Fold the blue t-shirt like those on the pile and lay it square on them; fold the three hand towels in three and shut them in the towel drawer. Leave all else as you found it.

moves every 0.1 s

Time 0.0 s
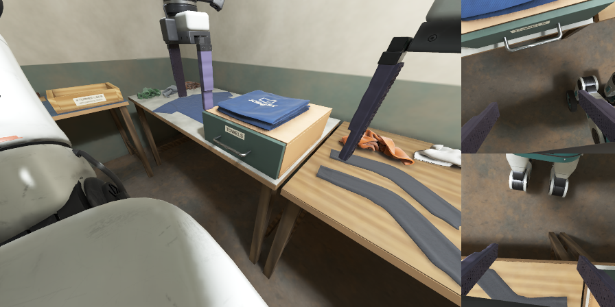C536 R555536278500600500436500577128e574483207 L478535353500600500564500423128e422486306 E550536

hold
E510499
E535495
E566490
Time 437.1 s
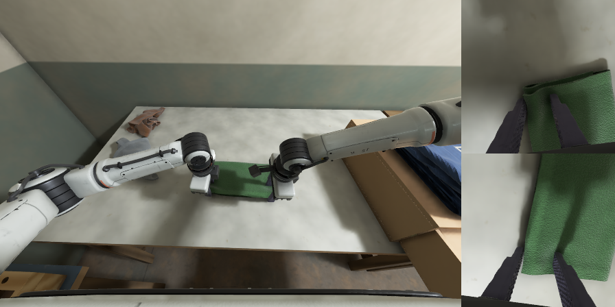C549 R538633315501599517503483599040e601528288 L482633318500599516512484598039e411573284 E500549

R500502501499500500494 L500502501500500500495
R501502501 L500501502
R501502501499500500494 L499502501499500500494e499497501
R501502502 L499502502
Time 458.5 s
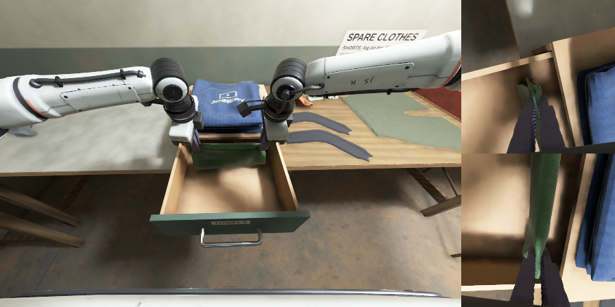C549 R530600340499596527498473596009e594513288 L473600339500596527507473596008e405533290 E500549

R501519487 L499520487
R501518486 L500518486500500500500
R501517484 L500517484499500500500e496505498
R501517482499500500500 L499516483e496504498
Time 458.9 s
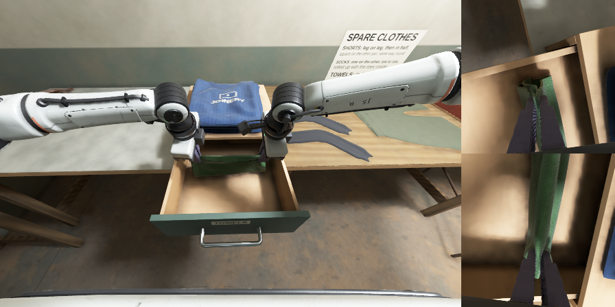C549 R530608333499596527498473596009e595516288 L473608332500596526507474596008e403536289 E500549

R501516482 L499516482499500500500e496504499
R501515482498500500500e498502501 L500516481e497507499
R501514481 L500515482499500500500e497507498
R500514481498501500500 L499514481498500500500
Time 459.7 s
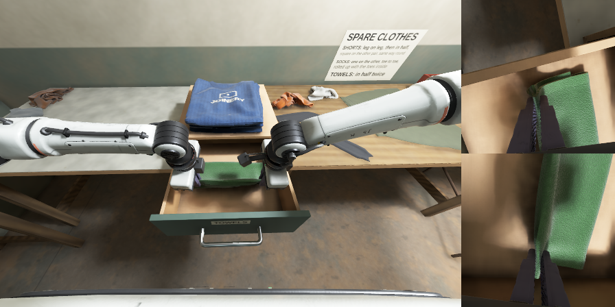C549 R530620318500597523498477597009e596520289 L473620317500597522507478597008e400542287 E500549

R501511485 L500511485e498516497
R501508489 L500508490499500500500e498519496
R501504494499500499500 L499505494e498511497
L499501498e500504499
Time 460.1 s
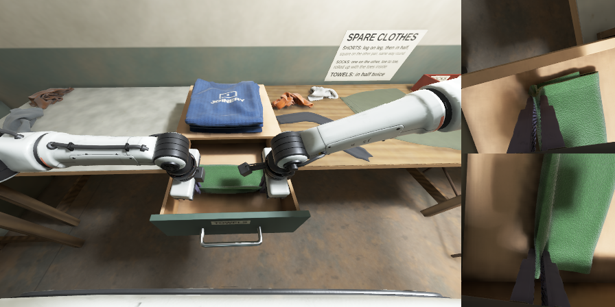C549 R531624313500598521498479598009e596522290 L473624312500598521507479598008e400548286 E500549

hold
hold
R500500499499500500510 L499500499499500500505
R500500498498500500521 L500500497498500500522
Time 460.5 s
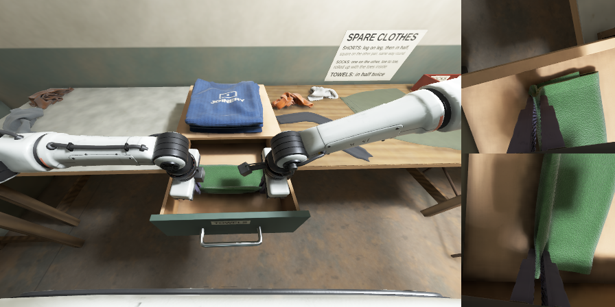C549 R530624312499598520498480598009e596522290 L473624311500598520507480598008e399549286 E500549

R501500496497500500500 L500500496497500500500
R501500495496500500531 L500500495496500500532
R500500495496501500500 L500500495496500500500
R500500495497501500516 L500500495497500500512
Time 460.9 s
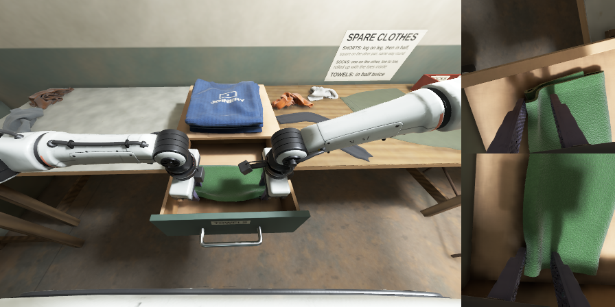C549 R531624310500599515499485599049e597522289 L473624309500599515506485599049e400549286 E500549

R500500495497500500500 L500500495497500500500
R500500495497499500506 L500500495497500500505
R500500496498500500500 L501500496497500500500
R500500497498500500500 L501500497
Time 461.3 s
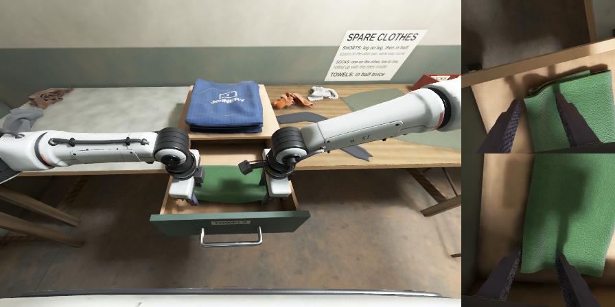C549 R531624308500599511498489599056e597522289 L473624307500599511506489599056e400549286 E500549

hold
hold
hold
R499491499499500500500 L500491498499500500500
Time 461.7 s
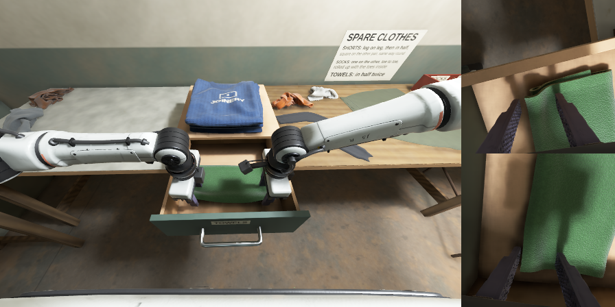C549 R531624308500599510498490599056e597522289 L473624307500599511506489599056e400549286 E500549

R500482498 L500482497498500500500
R500473498498500500500 L500473498498501500500
R500466500498500499496e503480493 L500466500498501500496
R500463504500500499500e502479492 L499463504500500500500
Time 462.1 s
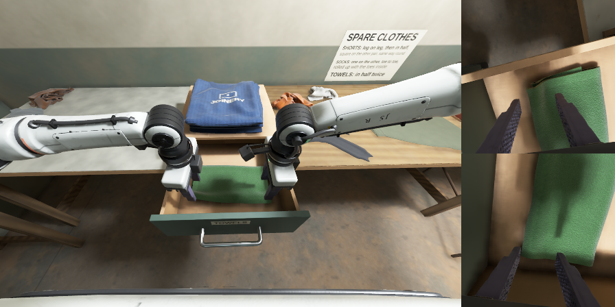C549 R531610308500600508498492600056e598516287 L473610307501600508507492599056e399544287 E500549

R500463507501500500494e504482491 L499463507501499501494
R500463509501500500500e504483491 L500463509501500501500
R500463511502500500497 L500463510502500500500
R499464511503500500500 L499464511503500500500e501479500
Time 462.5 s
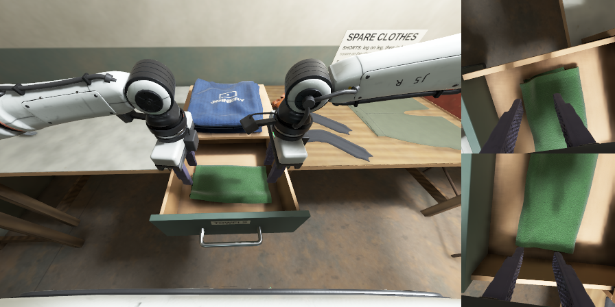C549 R531594312499599511498489599047e600508283 L473594311500599511507489599050e400535287 E500549

R499464511503500500500 L500465512503500500495
R500465513503500500500 L501464513503500500500
R500466514504500500497 L500466513503500501500
R500472512 L499473511503500501500
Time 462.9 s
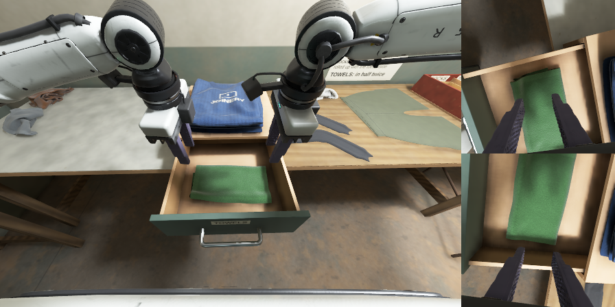C549 R530578317499599516498484599044e601503280 L473578316500599516507484599045e401527288 E500549

R500481509502501499500 L499481508502500500500
R500491505 L500490505
R500497501501500500500
hold
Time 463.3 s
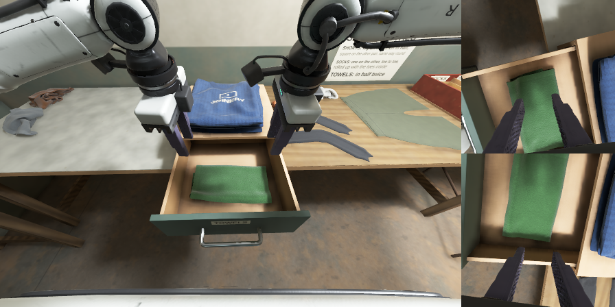C549 R531574319500598518498482598044e600501279 L473575318500599517507483598045e402525288 E500549

L500500500
L500500500
B500500504
B500500510
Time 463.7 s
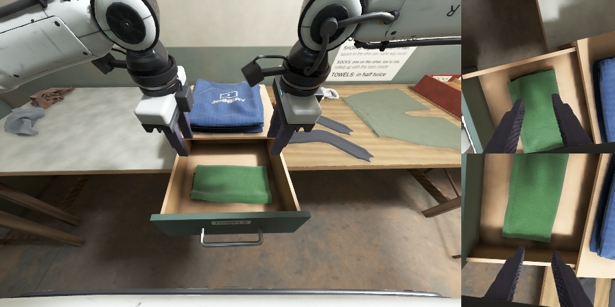C549 R531575319500598518498482598044e600501278 L473575318500599517507483598045e402525288 E500549

B500500516
R499500500 B500500522
B500500529
R499500500 L499500500 B500500536
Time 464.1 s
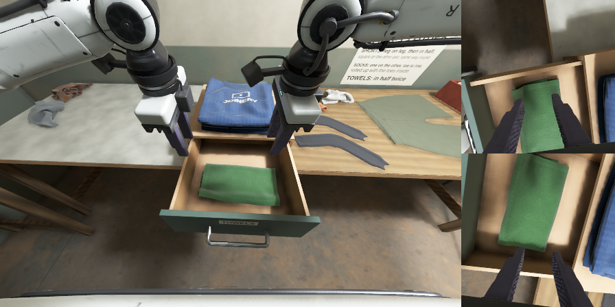C549 R530575319500598518498482598044e601501277 L473575318500599517507483598045e403525289 E500549

B500500542
B500500547
B500500552
B500500558
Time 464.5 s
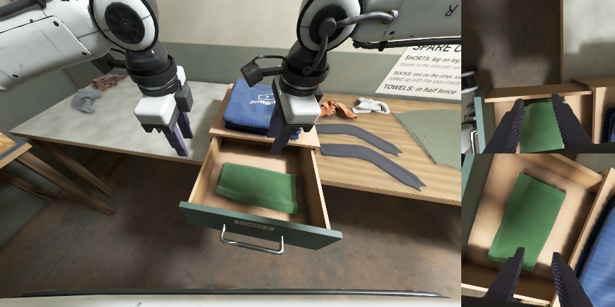C549 R530575319500598518498482598044e600501279 L473575318500599517507483598045e402525288 E500549

R499500500 B500500563
B500500566
B500500570
L499500499 B500500573
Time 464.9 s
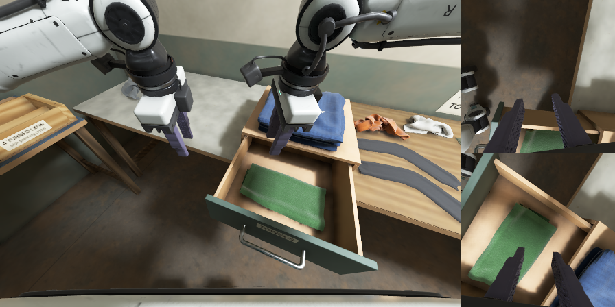C549 R530575319500598518498482598044e602501276 L473575318500599517507483598045e404525290 E500549

B500500576
B500500579
B500500581
B500500581
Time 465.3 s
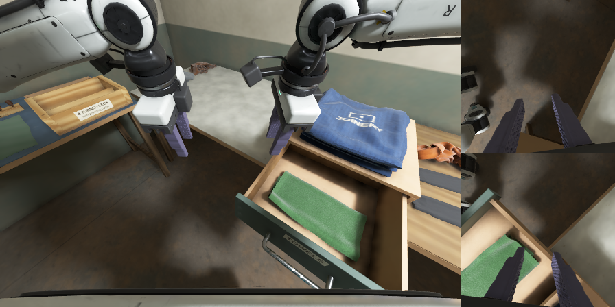C549 R530575319500598517498483598044e602501276 L472575318500599517507483598045e404525290 E500549

B500500582
B500500582
R500500500500499500500 B500500582
B500500581
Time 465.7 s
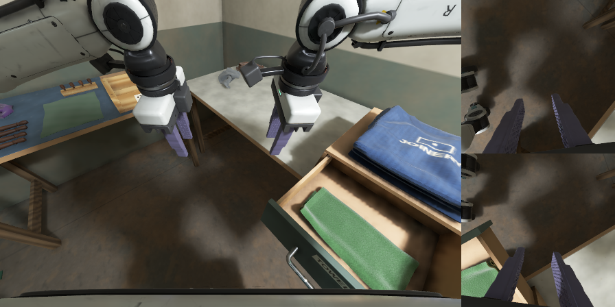C549 R530575319500598517497483598044e602501276 L472575318500599517507483598045e404525290 E500549

B500500579
B500500577
B500500575
B500500572
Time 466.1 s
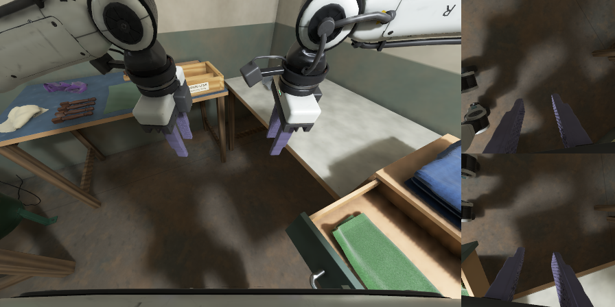C549 R530575319500599517497483598044e602501276 L472575318500599517507483598045e404525290 E500549

B500500568
B500500564
L501500500 B500500560
B500500555
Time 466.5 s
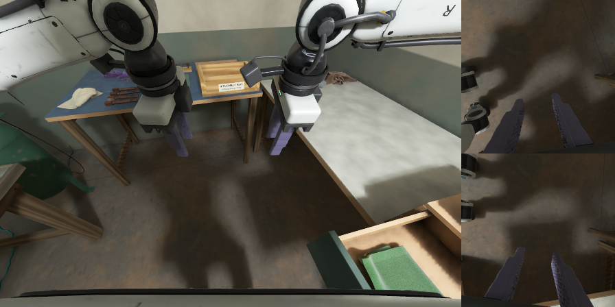C549 R530575319500598517497483598044e601501277 L473575318500599517507483598045e404525290 E500549

B500500549
B500500544
B500500538
B500500532
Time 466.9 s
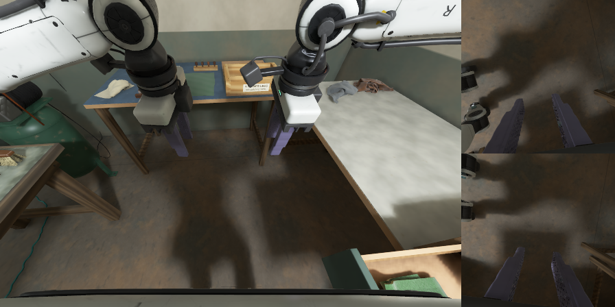C549 R530575319500598517497483598044e601501278 L473575318500599517507483598045e403525289 E500549

R501500500 B500500526
L501500501 B500500519
R501500500500501500500 B500500512
L501500500 B500500506
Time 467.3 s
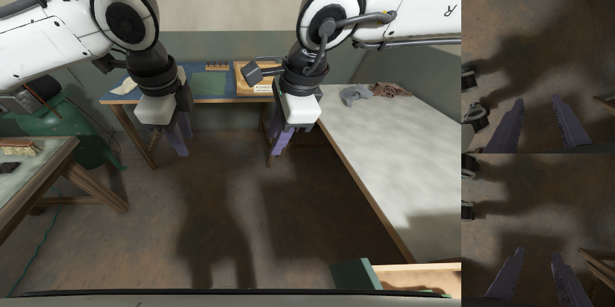C549 R530575319500598517498483598044e600501279 L473575318500599517507483598045e402525288 E500549

B503500502
B511500500
B522500500
L500501502500500500500 B533500500
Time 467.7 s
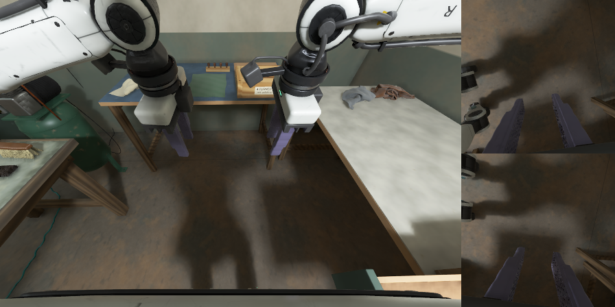C548 R530574319500598518498482598044e600501278 L473574318500599517507483598045e402525286 E500549

B542500500
B549500500
B555500500
B560500499
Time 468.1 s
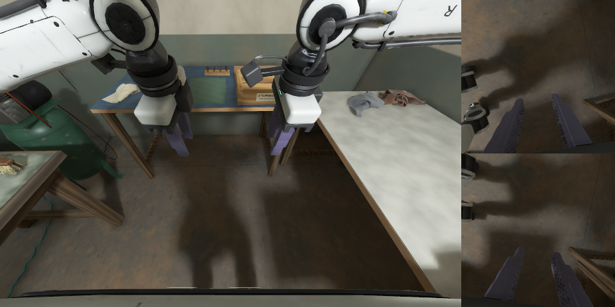C549 R530574319500598518498482598044e600501276 L473574318500598517507483598045e402525284 E500549

L500501501 B563500499
B565500500
B566500500
B564500500
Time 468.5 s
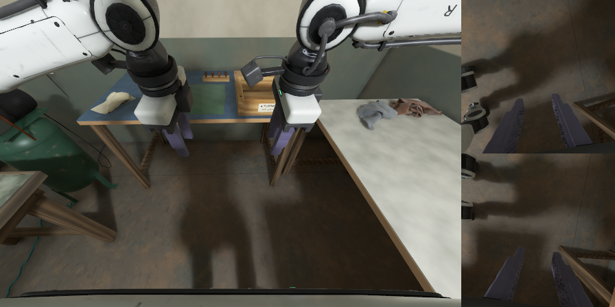C549 R530575319500598517498483598044e600501275 L473575318500599517507483598045e402525284 E500549

B561500500
B556500500
B550500500
B543500500
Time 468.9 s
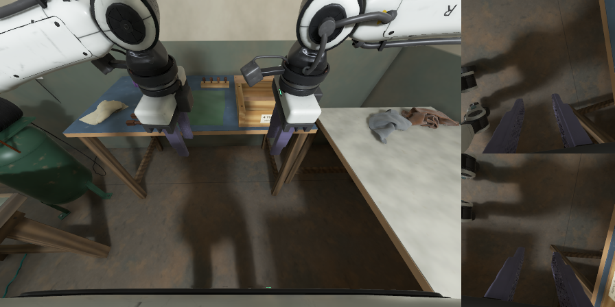C549 R530575319500599517498483599044e600501276 L473575318500599517507483598045e402525285 E500549

B535500500
B525500500
B515500500
B506500499
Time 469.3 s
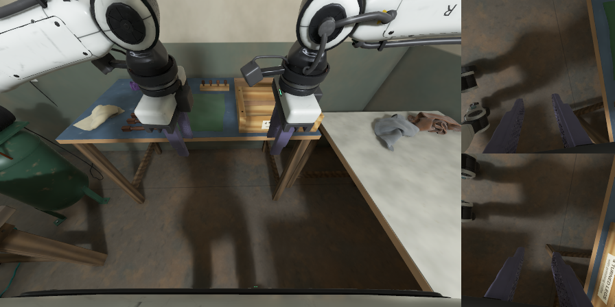C549 R530575319500599517498483599044e600501278 L473575318500599517507483598045e402525287 E500549

B502500496
B504500490
B509500483
B514500476
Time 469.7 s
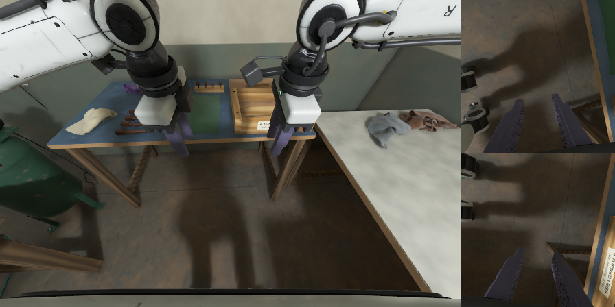C549 R530575319500598517498483598044e599501279 L473575318500598517507483598045e401525286 E500549

R501501501 B517499470
R501500500 B520499464
L501500500 B523499458
B526499452
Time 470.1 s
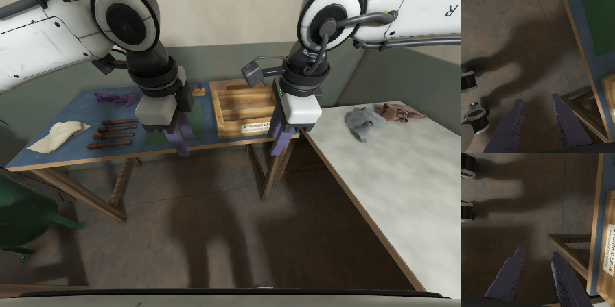C549 R531574319500598517498483598044e599501279 L473575318500599517507483598045e401525284 E500549

B529499447
R501500500 L501500500 B532499442
B534498437
L501500501 B536497433
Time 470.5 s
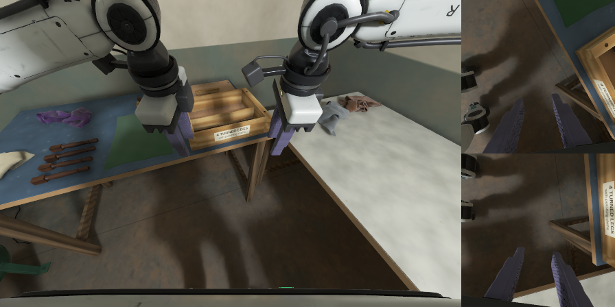C549 R531574319500598517498483598044e598501279 L473575318500599517507483598045e401525283 E500549

B538497430
B540498426
B541497423
B542497421
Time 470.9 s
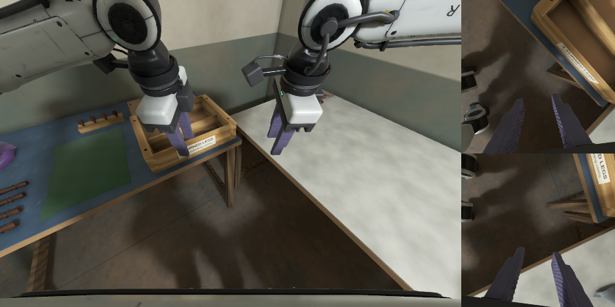C549 R531574319500598517498483598044e598501279 L473575318500599517507483598045e401525282 E500549

B543497420
R501500500 B544497419
B544496418
B544496418
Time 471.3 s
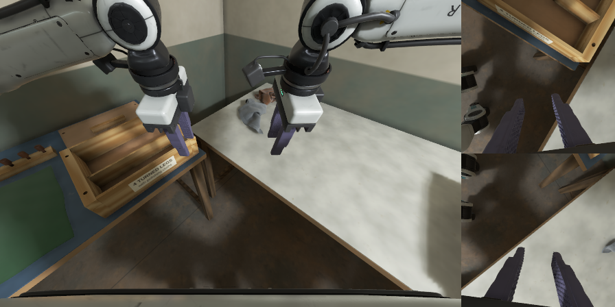C549 R531574319500598517498483598044e598501279 L473575318500599517507483598045e400525282 E500549

B544497418
B543497419
B542497421
B542497424
